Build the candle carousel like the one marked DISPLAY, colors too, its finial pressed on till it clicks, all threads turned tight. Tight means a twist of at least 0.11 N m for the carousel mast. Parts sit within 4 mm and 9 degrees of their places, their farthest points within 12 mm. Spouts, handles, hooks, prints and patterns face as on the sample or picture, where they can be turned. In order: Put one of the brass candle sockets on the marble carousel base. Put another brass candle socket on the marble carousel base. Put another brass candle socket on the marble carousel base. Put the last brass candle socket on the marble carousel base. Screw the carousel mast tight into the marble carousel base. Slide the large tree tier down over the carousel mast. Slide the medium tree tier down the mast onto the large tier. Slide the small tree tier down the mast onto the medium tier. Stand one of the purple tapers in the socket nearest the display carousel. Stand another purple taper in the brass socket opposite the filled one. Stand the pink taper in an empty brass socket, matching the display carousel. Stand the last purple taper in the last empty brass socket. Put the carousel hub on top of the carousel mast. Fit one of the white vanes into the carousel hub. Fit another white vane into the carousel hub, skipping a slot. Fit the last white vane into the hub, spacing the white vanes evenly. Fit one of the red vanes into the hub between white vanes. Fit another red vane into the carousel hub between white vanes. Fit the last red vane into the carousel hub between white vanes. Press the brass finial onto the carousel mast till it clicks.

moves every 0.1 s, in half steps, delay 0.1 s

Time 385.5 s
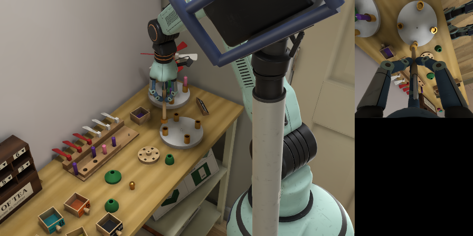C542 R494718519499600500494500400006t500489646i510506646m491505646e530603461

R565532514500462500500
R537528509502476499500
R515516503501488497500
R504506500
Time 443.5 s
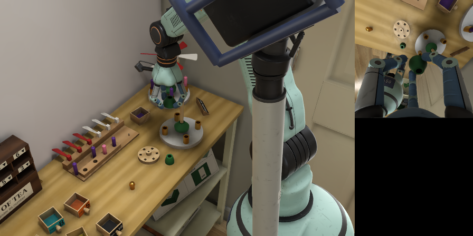C542 R496710506500600500573501568039t500475645i527512646m474511645e537595449

R535480554
R522490531501502497500
R511496515
R503498505500500500500
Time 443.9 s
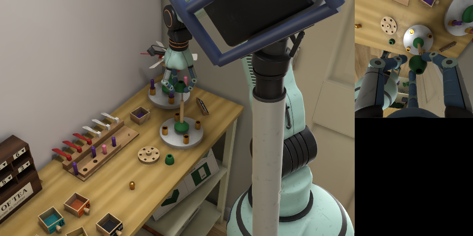C542 R504706518500600500575500567039t500475645i527512646m474511645e539596453

hold
hold
hold
hold
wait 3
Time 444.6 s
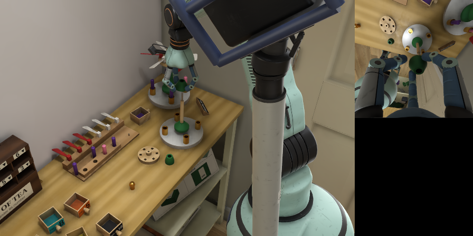C542 R504705518500600500575500567039t500475645i527512646m474511645e539596453

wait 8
R503512505
R505524509
R504528507
R502526503
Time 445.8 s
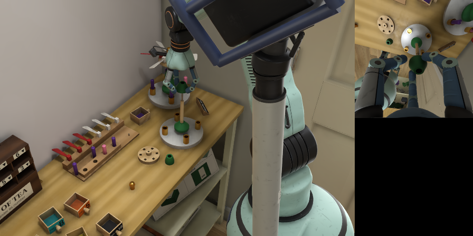C542 R505709520500600500575500567039t500475645i527512646m474511645e538597455

R503528501
R500534500
R500542500
R500544500
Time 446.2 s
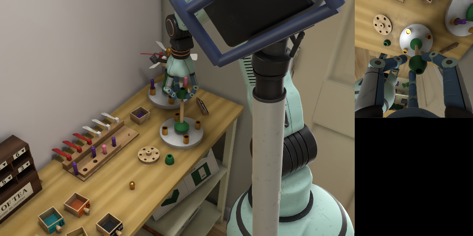C542 R505716520500600500575500567039t500475645i527512646m474511645e536599458

R500544500
R500542500502500499500
R501536497506500494500
R499528498511500487500
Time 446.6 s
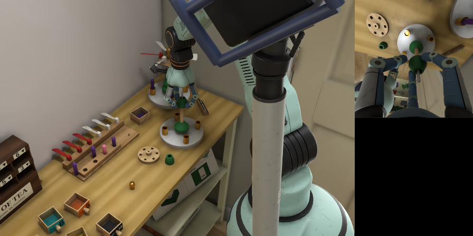C542 R505725520501600501575499566039t500475645i526512646m473510645e534602463

R498524497517500481500
R498524497522500474500
R499524498525500472500
R497524499525500472500
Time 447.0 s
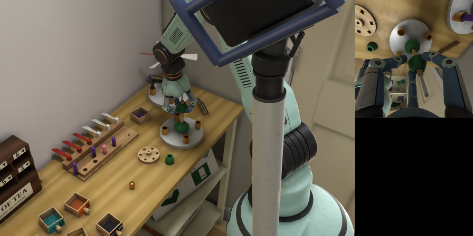C542 R505731519517598514573478565039t500475645i527511646m474510645e529605463

R497526499520500479500m509500498
R498532501514500485500
R501540502507500492500
R501544502
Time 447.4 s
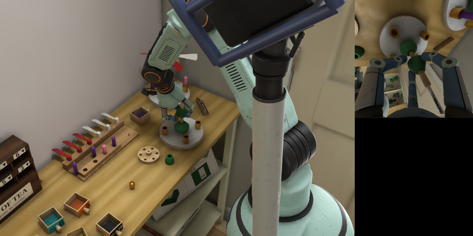C542 R505737519530592526568460561038t500475645i527511646m474509645e521609463

R502536499
R503526501
R501518502
R501514502
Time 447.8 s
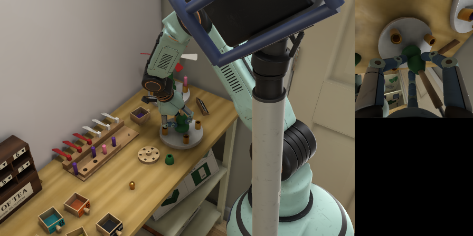C542 R505744519531591527568459561038t500475645i527511646m474509645e517614466

R501510502
hold
hold
hold
hold
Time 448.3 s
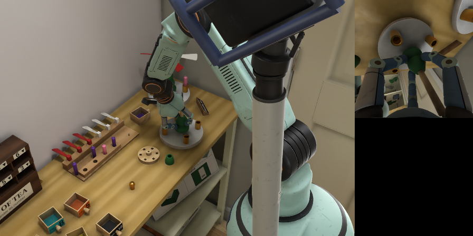C542 R505746520531591527568459561038t500475645i527511646m474509645e516615467

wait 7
R500498500t500499500i492499498m507500498
Rt500496501i497502499m503502500
R501498502t500492502i502505501m497505501
Rt500491502i504506501m495506502
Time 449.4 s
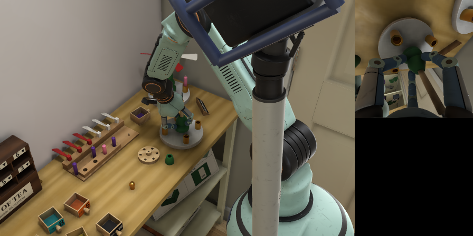C542 R505745519531591526568459561041t500473645i527511646m473510645e516615467

Ri504507501m495507501
Ri502504500m498505500
R499496498m500503500
R494484494
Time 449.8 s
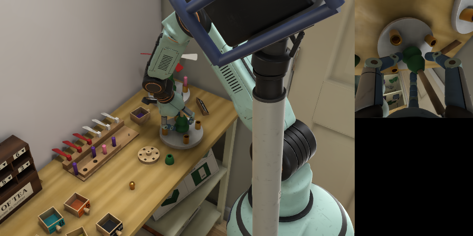C542 R505745520531591526568459561054t500465647i530518646m469517646e517615467

R490466490
R481444483i500499500
R476432474501502502500t500505500i496497500m504498500
R476452458498512508500i492495500
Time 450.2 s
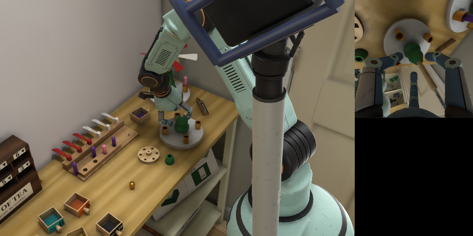C542 R502736517530591527568460561054t500465647i530518646m470518647e519610463

R480488445494524517500t500506500i496498500m504497500
R487528432490536527500t500505500i496498500m504497500
R491556423487542533500t500504500i497498500m504498500
R493568419482544533500i498499500m502499500
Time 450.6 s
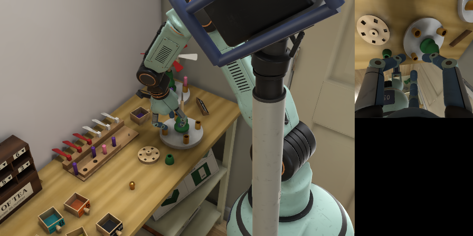C542 R498736503520596517585474546040t500473647i524514646m475514647e522605457

R494566425481542531500t500505498i494496498m506497498
R495552443484534525500t500501500i499500500m502499500
R498532464489522518500t500499500
R499516482493510508500i502501501
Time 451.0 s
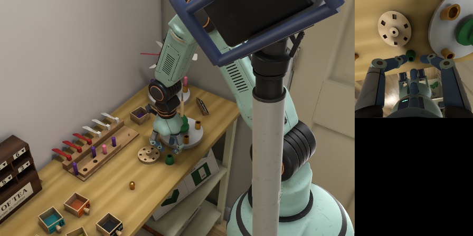C542 R496748489503600502597497523033t500476646i521512646m478512646e520607459

hold
R500502500498500501500
hold
hold
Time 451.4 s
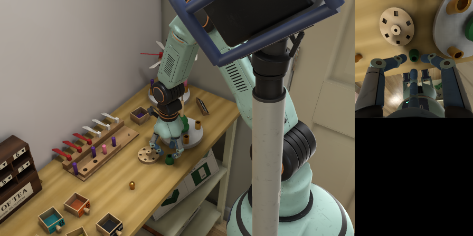C542 R496750487500600500598500520035t500474646i522513646m478513646e520608460

hold
R502508499
R502516499
R502522499
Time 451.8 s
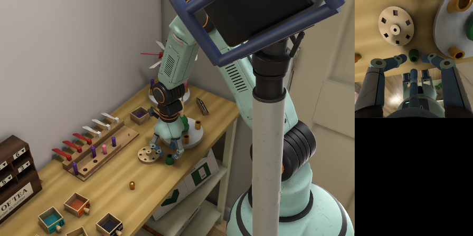C542 R496751487500600500598500520035t500474646i522513646m478513646e520608461

R501522497t500504500i496498500m504498500
R501520497
R500514500t500504500i496498500m504498500
R500508500t500504500i496497500m504497500
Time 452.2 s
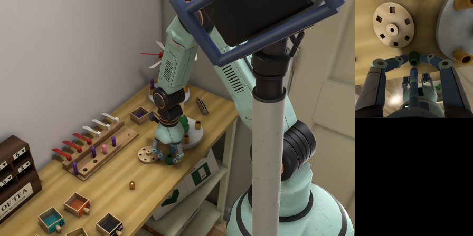C542 R496755487500600500598500520029t500478646i519511646m481511647e517611463

Rt500504500i496497500m504497500
Rt500504500i496497500m504497500
Rt500499500i501500500m504498500
Rt500503499i496498498m504498498
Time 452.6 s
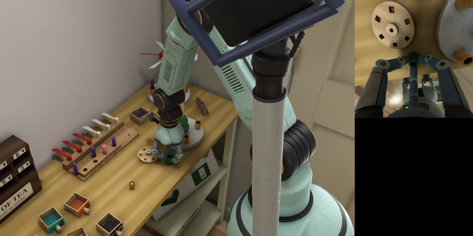C542 R496756487500600500598500520021t500481647i516509647m484509647e517612464

Rt500508497i490494495m509495495
R500498500t500511496i487493494m511494494
R499486503t500509496
R500472504i489493494
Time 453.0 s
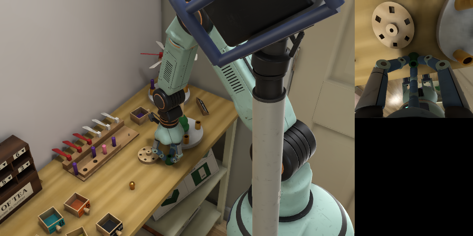C542 R496755487500600500598500520019t500482646i515509646m486508646e517612463

R503454510500504500500
R506438519500510500500
R509424527500512500500
R510414534500514500500
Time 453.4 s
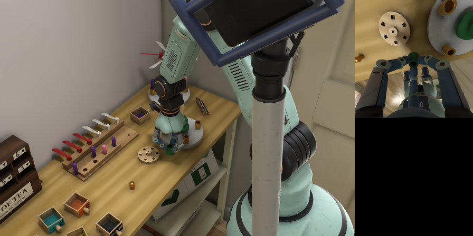C542 R497744490500600500599500516018t500482646i515509646m486508646e523606459

R511412535500514500500t500510495i488491493m512494493
R511412535499516498500t500511495i487490492m514493492
R513412539499518498500t500512494i485490491m515492491
R514414545500518500500
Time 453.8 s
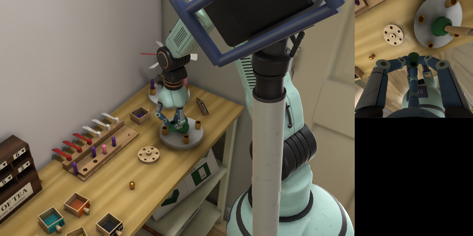C542 R500724498500600500600500504018t500482646i515508646m486508646e533598452

R516422553500516500500m514492492
R518430561500514500500
R520442567499514498500
R521452569499512498500
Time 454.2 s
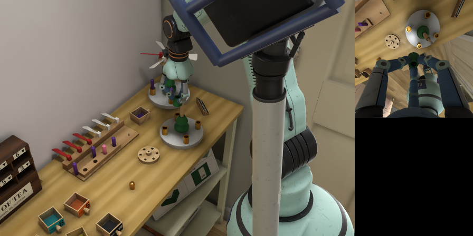C542 R504707510500600500600500492018t500482646i515509646m486508646e539594449

R516470553502508499500
R511484535502506499500
R504492516
R501498506
